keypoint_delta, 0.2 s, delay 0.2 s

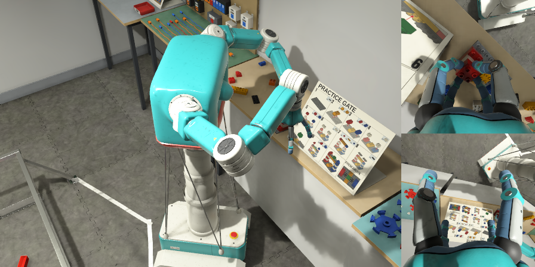R 239 966 1042, -1 100 0, 2 0 100, 126, tips 0 -73 123, 72 0 123, 0 72 123, -72 0 123. L 326 1314 1528, -2 100 -1, -91 -2 -41, 25, tips 0 18 122, 19 0 122, 0 -20 122, -19 0 122. Base. Camera 1375, -3 67 74, 100 5 0

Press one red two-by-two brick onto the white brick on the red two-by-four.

R502500500499501499499501499t500500500i500500500r500500500 L501500500495499498503500502t500503500i503500500m500497500r497500500
